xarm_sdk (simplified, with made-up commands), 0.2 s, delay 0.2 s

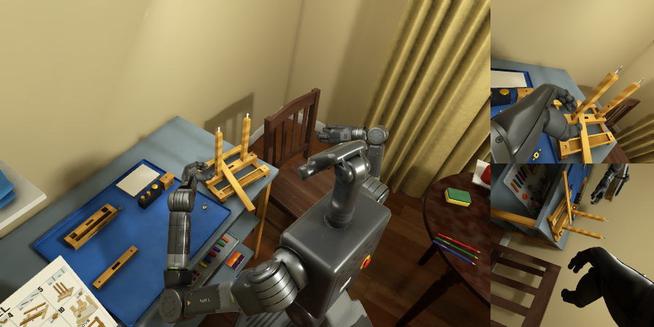R 358 -492 195, 81 -34 -48, 38 92 0, 42, tips 15 18 124, 24 75 125, 6 75 126, -10 41 66, -22 39 60. L 528 10 179, -6 -91 -42, -100 5 2, 32, tips 15 -23 125, 24 -70 126, 7 -70 126, -10 -41 66, -21 -39 60. Base. Camera -148 578 1137, 46 -52 -72, -70 -71 7
right.set_servo_cartesian([358.1, -491.8, 194.7, 179.7, 61.6, 157.2])
right.set_gripper_position(375)
right.move_thumb(14.7, 18.0, 124.2)
right.move_index(23.6, 75.4, 125.0)
right.move_middle(5.9, 75.4, 125.8)
right.move_ring(-10.2, 40.5, 65.8)
right.move_little(-21.6, 38.9, 59.6)
left.set_servo_cartesian([528.2, 10.3, 178.9, 177.8, -65.4, -91.1])
left.set_gripper_position(282)
left.move_thumb(15.0, -23.3, 124.7)
left.move_index(24.1, -70.0, 125.6)
left.move_middle(6.8, -70.2, 125.5)
left.move_ring(-9.8, -40.7, 66.4)
left.move_little(-21.4, -38.7, 59.9)
base.move(0.0, 0.0, 0.0)

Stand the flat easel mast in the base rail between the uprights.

right.set_servo_cartesian([403.6, -399.2, 146.3, 179.7, 43.4, 165.3])
right.set_gripper_position(374)
right.move_thumb(14.9, 18.2, 124.2)
right.move_ring(-10.3, 40.7, 66.2)
right.move_little(-21.0, 39.0, 58.8)
left.set_servo_cartesian([528.1, 10.1, 178.6, 177.6, -65.4, -90.9])
left.set_gripper_position(285)
left.move_thumb(15.1, -23.4, 124.7)
left.move_index(24.1, -70.1, 125.6)
left.move_middle(6.8, -70.3, 125.6)
left.move_little(-21.2, -38.6, 59.9)
